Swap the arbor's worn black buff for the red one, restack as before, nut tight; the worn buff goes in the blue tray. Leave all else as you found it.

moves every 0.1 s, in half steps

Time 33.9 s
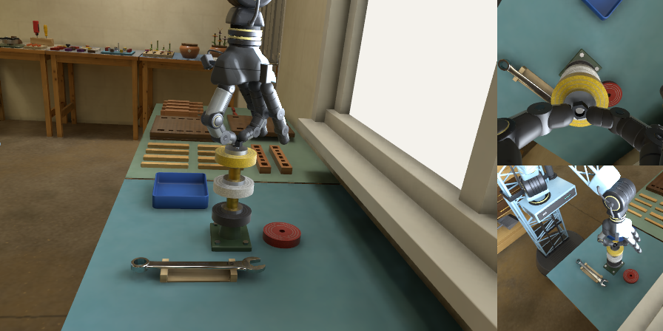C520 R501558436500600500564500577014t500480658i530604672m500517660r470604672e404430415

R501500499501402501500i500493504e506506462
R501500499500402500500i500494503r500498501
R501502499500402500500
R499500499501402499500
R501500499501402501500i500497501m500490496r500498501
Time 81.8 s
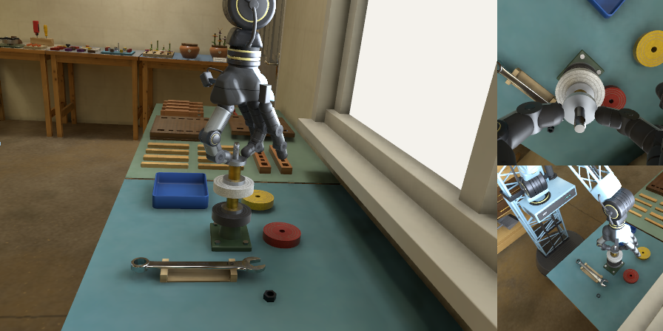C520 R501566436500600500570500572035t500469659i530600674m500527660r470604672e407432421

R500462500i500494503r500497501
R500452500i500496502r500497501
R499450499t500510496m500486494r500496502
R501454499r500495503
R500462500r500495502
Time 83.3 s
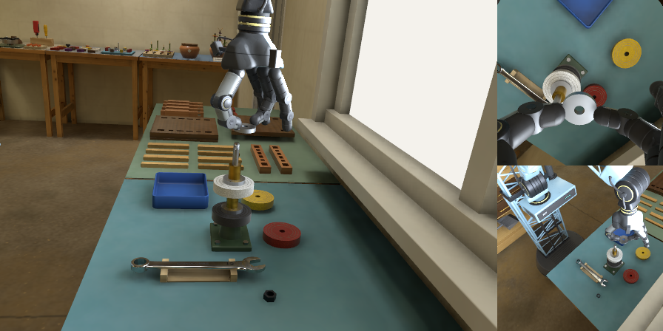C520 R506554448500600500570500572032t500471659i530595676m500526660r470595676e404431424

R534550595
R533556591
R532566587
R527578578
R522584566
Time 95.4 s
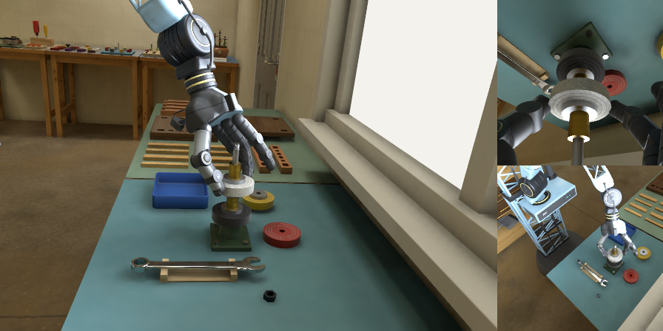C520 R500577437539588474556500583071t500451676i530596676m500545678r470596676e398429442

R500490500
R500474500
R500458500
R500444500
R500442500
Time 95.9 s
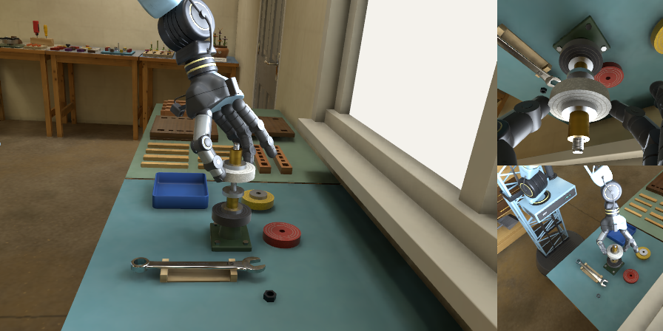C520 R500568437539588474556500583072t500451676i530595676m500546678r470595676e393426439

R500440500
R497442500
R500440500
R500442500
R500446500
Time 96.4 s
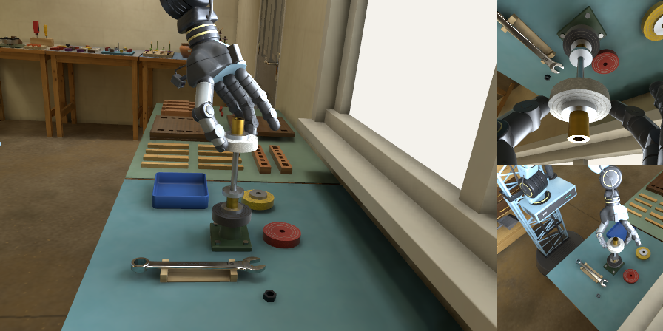C520 R500553437539588474556500583072t500451676i530595676m500546678r470595676e385422434

R500456500
R500472500
hold
hold
hold
Ri500509495r500509495
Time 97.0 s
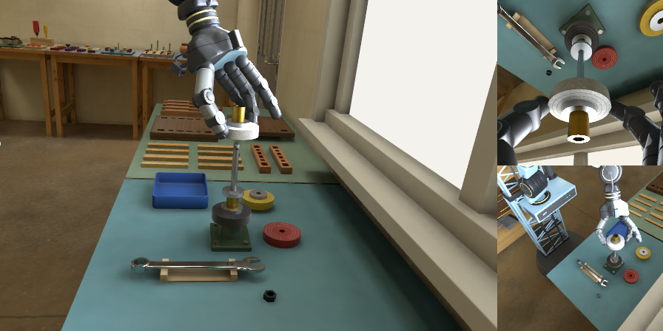C520 R500549437539588474556500583072t500451676i530595676m500546678r470595676e382421432

hold
Ri500509495r500509495
Ri500509495r500509495
Ri500509495r500509495
Ri500509494r500509494
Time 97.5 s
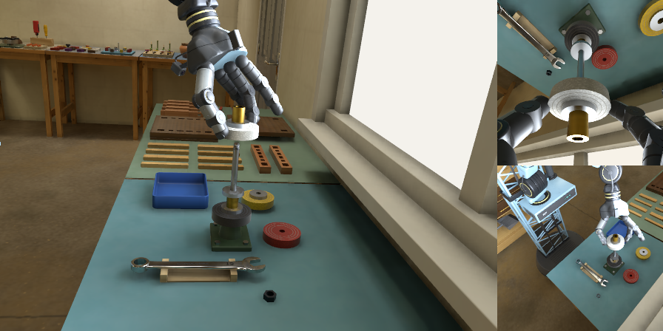C520 R500549437539588474556500583072t500450676i530608669m500545678r470608669e382421432

Ri500508494r500508494
Ri500508494r500508494
hold
hold
R489484497
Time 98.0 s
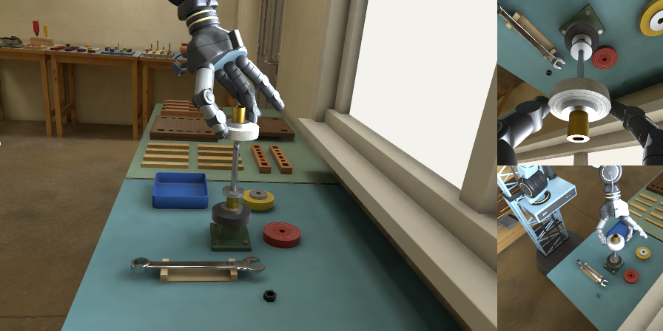C520 R500549437539588474556500583072t500450676i530618662m500546678r470618662e382421432

R474472491
R447482483
R428510476
R419534473
R422544473
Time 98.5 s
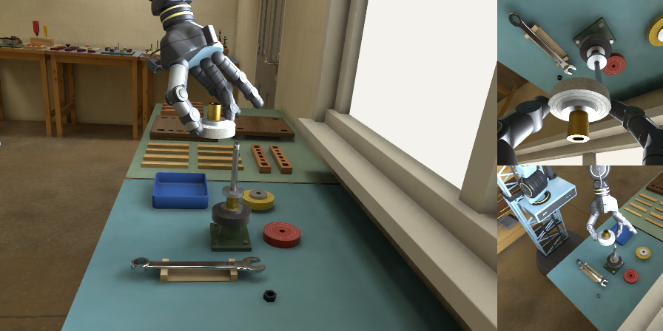C520 R489547434539588474556500583072t500450676i530619662m500546678r470619662e371417429

R426552475
R432560478
R439568480
R447574483
R454580485
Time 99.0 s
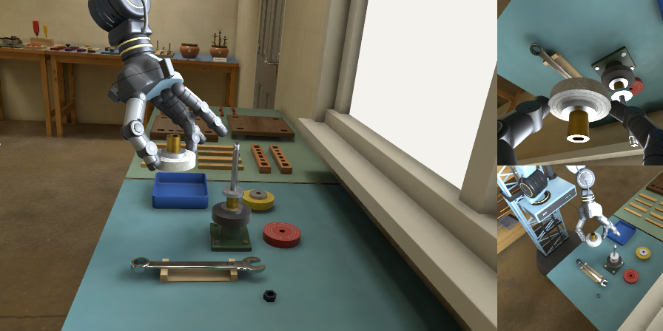C520 R470564427539588474556500583072t500450676i530619662m500546678r470619662e368417429

R460584488
R469584490
R476582494
R483576496
R486570496
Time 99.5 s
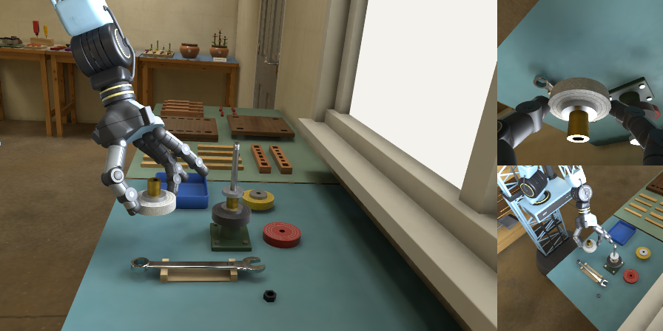C520 R463583425539588474556500583072t500450676i530619662m500546678r470619662e382422438

R490568495e569532529
R495570497e576536516
R497568497
R499554501
R499534501e545520487
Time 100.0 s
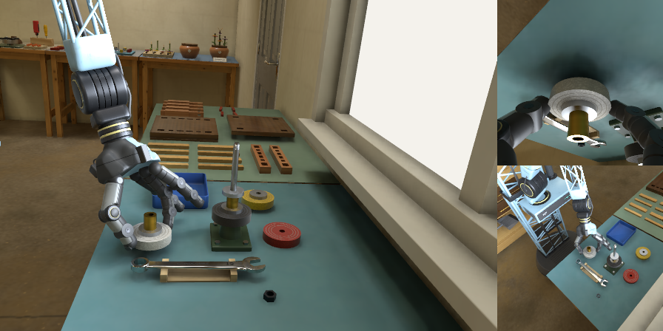C520 R462602425538588473556501583072t500450676i530619662m500546678r470619662e400431442

R500520500
R499516499
R500510500
hold
R500502500i500507494m500478496r500507494
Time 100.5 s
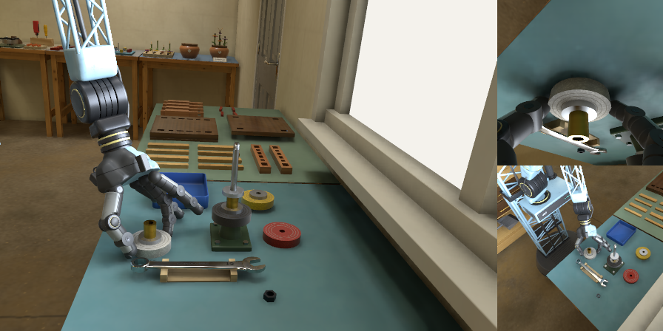C520 R462605425539588474556500583072t500450676i530619662m500546678r470619662e405433440

hold
hold
Rt500509499i500499500m500489499r500499500
Rt500499500i500495504m500499500r500495504
Rm500500501
Rt500499500m500501500
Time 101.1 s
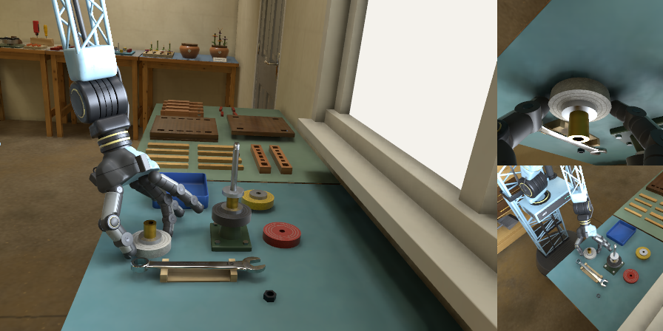C520 R461605425539588474556500583075t500449676i530621660m500547678r470621660e405433440

Rt500499500i500499501r500499501
Rt500499500m500501500
R500502500t500495500m500505500
Rt500491500i500502498m500511500r500502498
Rt500487500i500503497m500516500r500503497
Rt500492500i500504497m500516500r500504497
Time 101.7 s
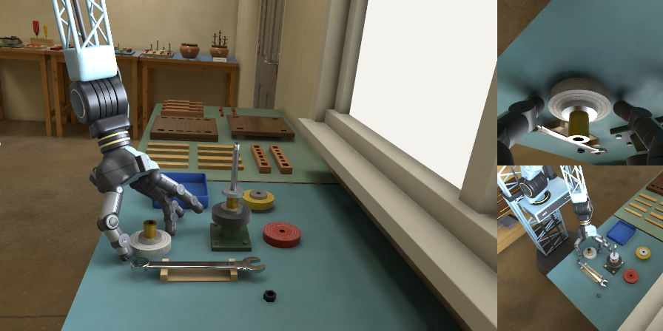C520 R461606425539588474556500583095t500439676i530622659m500557678r470622659e405433440

Rt500497500m500513499
Ri500502499m500509499r500502499
R500492500m500505499
R499476499t500502500m500502500
R499454499t500505500i500498502m500491501r500498501
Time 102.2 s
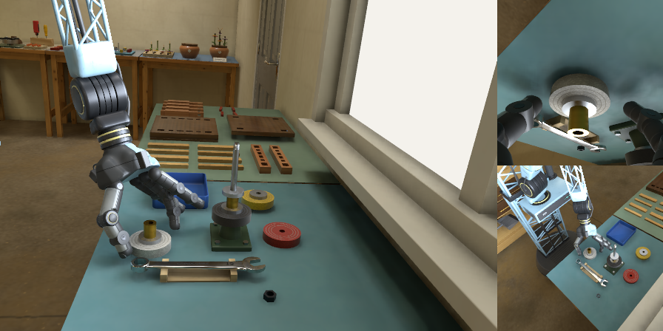C520 R461603425539588474556500583105t500439676i530625657m500567677r470625657e403432440

R499438496t500508500i500495505m500484501r500495505
R501430499t500499500i500500499m500496501r500501499
R500434500t500495500i500502498m500499500r500502498
R500448500t500495500
R500470500
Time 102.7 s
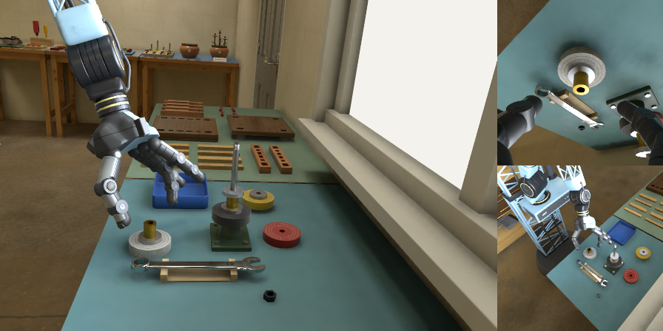C520 R461587424539588474556500583098t500438676i530625656m500559678r470624657e385423438

hold
hold
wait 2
Rt500498500m500502500
Rt500493502m500511502
Rt500477502m500522502
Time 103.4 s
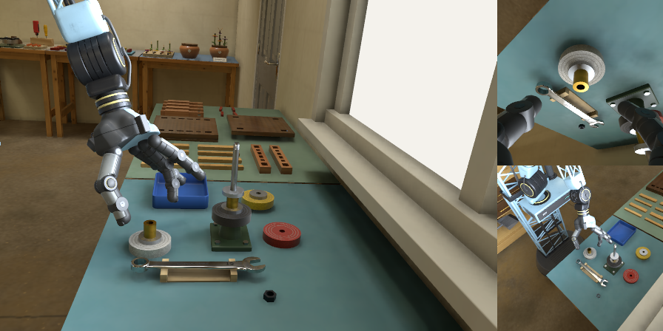C520 R461587424539588474556500583102t500436677i530625656m500562679r470624657e384422437

Rt500473500m500522501
Rt500479499m500520498
Rt500489498
Rt500495499
Rt500496499
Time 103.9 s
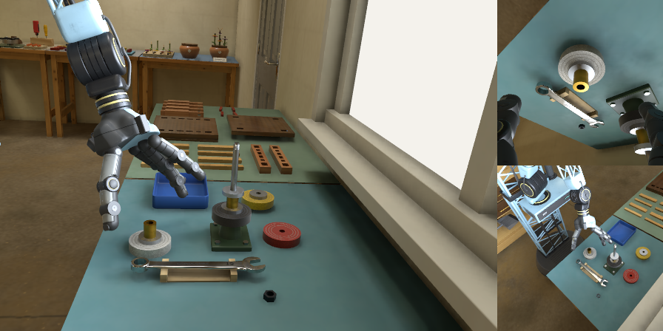C520 R461587424539588474556500583152t500410677i530625656m500589678r470624657e384422437

Rt500498499
R500482500t500502499m500496500
R503456500t500507500m500493500
R506434500501500501500t500509500m500490500
R511430501501502504500t500510500m500490500
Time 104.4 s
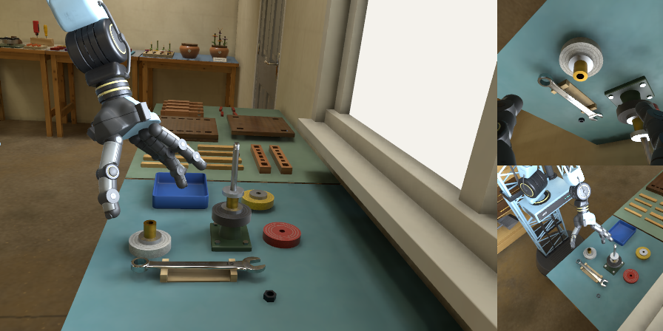C520 R462580425539588474556500583145t500414677i530625656m500582679r470624657e377419433

R515430505503502506500t500509499m500490499
R522432507504502507500t500508499m500489499
R529434509508504509500t500507499m500489499
R538436509508506512500t500506500m500489500
R553436514511508515500t500507500m500489500
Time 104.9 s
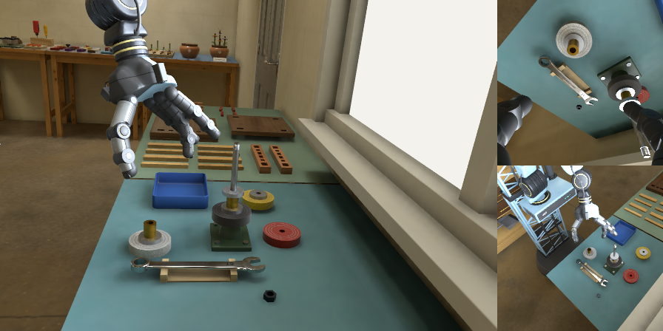C520 R468563426532592477558500581116t500426676i530625656m500566678r470624657e367416426

R568436519515508519500t500508500m500489501
R585446523519510524500t500509500m500489501
R593458526520510525500t500509500m500488500
R600470528523512525500t500509500m500488497
R603482528524512527500t500509500m500489492
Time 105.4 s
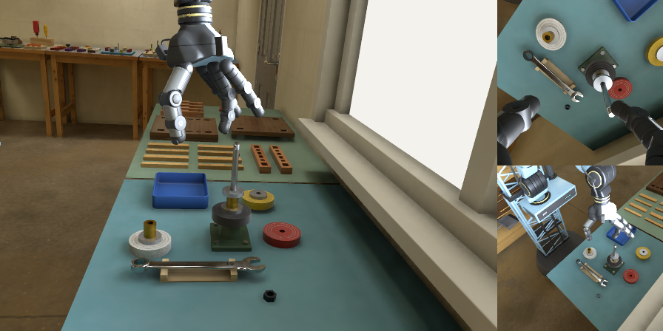C520 R488550433512599489565500576089t500437676i530625656m500549678r470624657e383421425

R587506522520512522500t500509500m500495497
R559530515513508515500t500509500m500496495
R527532506508504506500t500509500
R510516502t500510496m500498497
Rt500510492
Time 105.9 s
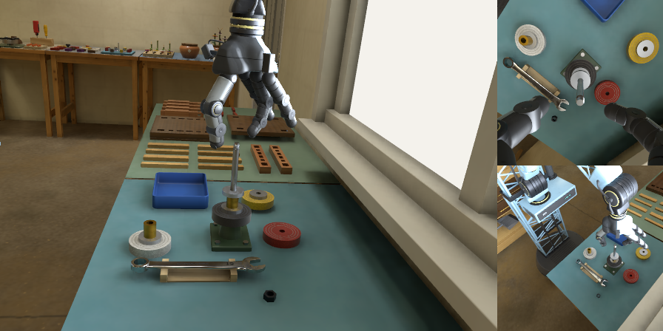C520 R501554436499600500569500572068t500449676i530625656m500540671r470624657e401429424

Rt500502500i500498502m500496498r500499501
Rt500498502i500499500m500501500r500501500
R499508499t500502496m500499496
R499528499t500506491m500497492
R499552499t500509486
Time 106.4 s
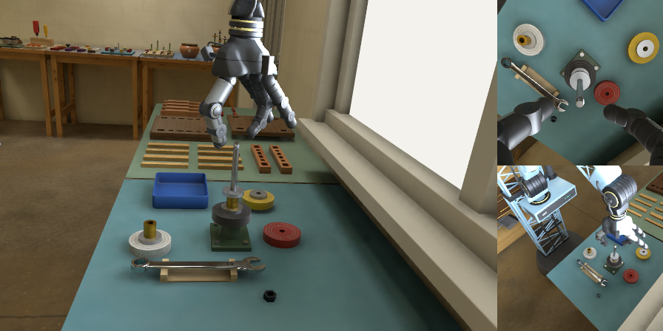C520 R501554436500600500569500572062t500454672i530623657m500539668r470625656e402429424

R500574500t500505492i500501500m500497495
R500584500t500503495m500499498
R499588501t500501498
R499580499t500501498
R499562499t500500502i500499501m500498499r500499501
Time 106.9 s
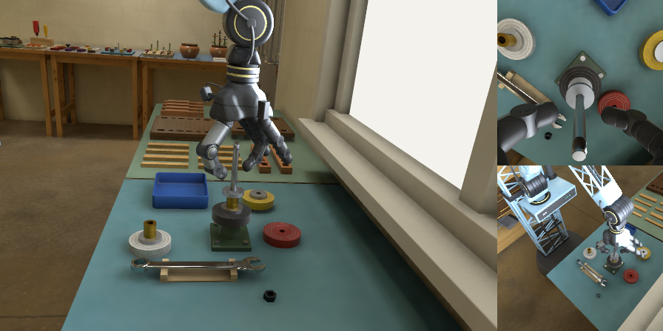C520 R501576436500600500569500572049t500463660i530625657m500535661r470625656e411435425

R500542500t500497504m500500499
R499530501t500500499m500501500
R500520500
R500510500m500501501
hold
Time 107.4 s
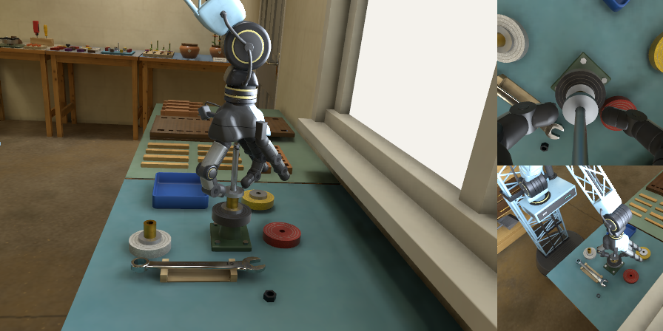C520 R501583436500600500569500572050t500463659i530624657m500535661r470624657e415438425

hold
Rt500502499m500497499
Rt500506499m500494499
Rt500509499m500490499
Rt500510500m500489500
Rt500507500m500494500
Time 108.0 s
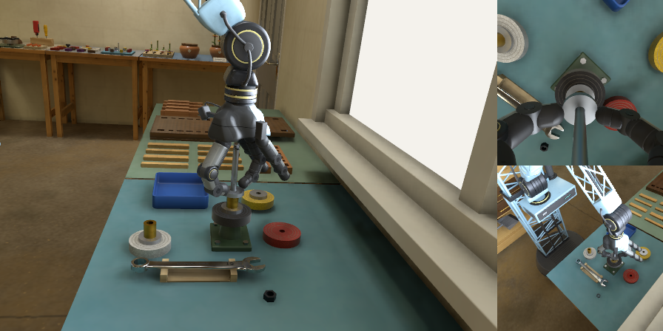C520 R501583436500600500569500572036t500469658i530624657m500528660r470624657e415437425

Rt500501500m500499499
Rt500503498i500498501m500493496r500498502
Rt500506496i500494505m500488494r500494505
Rt500509496i500493506m500485494r500492506
Ri500492506r500492506
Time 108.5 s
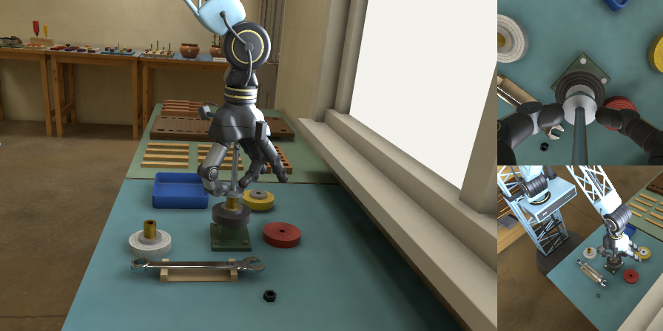C520 R501583436500600500569500572035t500469658i530619662m500528660r470618663e415437425

Ri500492506r500492506
Ri500492506r500492505
R500498500i500492505r500492505
R500496500i500492505r500492505
R500494500i500492505r500492505
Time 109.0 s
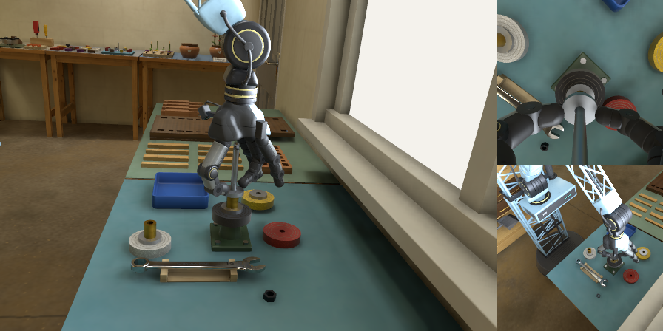C520 R501583436500600500569500572035t500469659i530607670m500528660r470608669e415437425

R500494500i500492505r500492505
R500488500i500492504r500492504
R500476500i500496502r500493503
R500460500i500497501r500495502
R500452500t500509495i500497501r500496502
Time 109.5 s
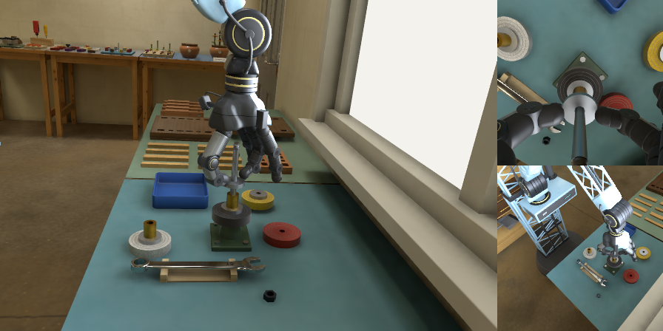C520 R501578436500600500569500572035t500469659i530599675m500528660r470597675e412436425

R500450500
R501448499
R500448497
R499448499
R500448500
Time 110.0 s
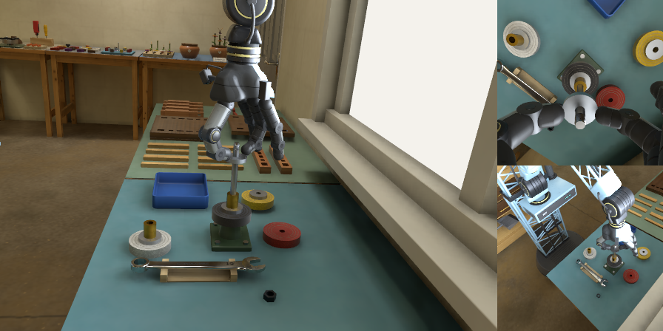C520 R501564436500600500569500572035t500470658i530596676m500528661r470594677e406431424

R500448500
R500452500
R500456500
R500464500t500509496i500499500m500486494
R501480499
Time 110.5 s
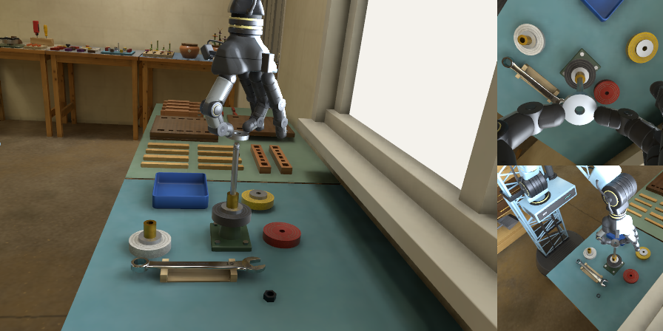C520 R501553436500600500569500572033t500471658i530595676m500526660r470594677e401428424

R500492500
R500500500
hold
hold
R502490509
R507478520
